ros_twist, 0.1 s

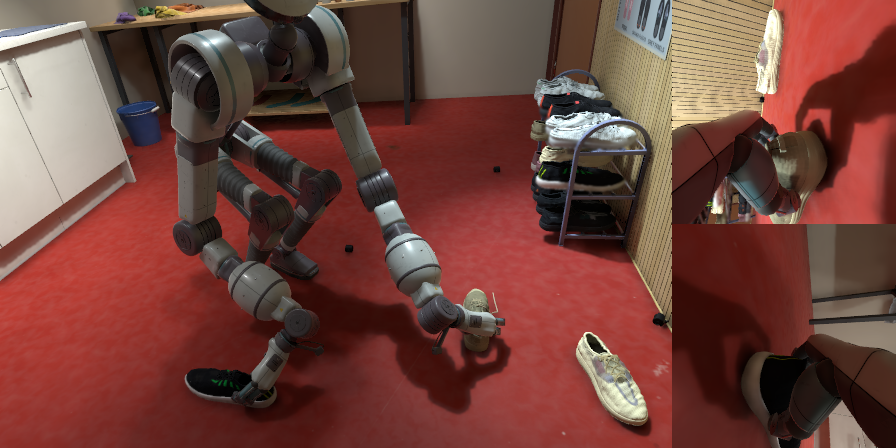R 346 -419 44, -68 -29 -67, 40 -92 0, 64, tips 21 16 153, 30 101 155, 6 99 154. L 757 173 46, -35 66 -67, -88 -47 0, 62, tips 21 -14 153, 30 -99 155, 6 -95 154. Base. Camera 1238 -856 1109, -61 60 -51, 74 66 -11

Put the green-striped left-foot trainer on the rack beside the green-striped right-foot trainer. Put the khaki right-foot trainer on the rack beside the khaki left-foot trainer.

right_twist: {linear: {x: 0.000, y: 0.000, z: 0.056}, angular: {x: 0.00, y: 0.00, z: 0.00}}
right_gripper: {position: 0.049}
right_thumb: {thumb_x: 0.000, thumb_y: 0.000, thumb_z: 0.000}
right_index: {index_x: 0.000, index_y: 0.000, index_z: 0.000}
right_middle: {middle_x: 0.000, middle_y: 0.000, middle_z: 0.000}
left_twist: {linear: {x: 0.000, y: 0.000, z: 0.059}, angular: {x: 0.00, y: 0.00, z: 0.00}}
left_gripper: {position: 0.046}
left_thumb: {thumb_x: 0.000, thumb_y: 0.000, thumb_z: 0.000}
left_index: {index_x: 0.000, index_y: 0.000, index_z: 0.000}
left_middle: {middle_x: 0.000, middle_y: 0.000, middle_z: 0.000}
cmd_vel: {linear: {x: 0.000, y: 0.000}, angular: {z: 0.00}}
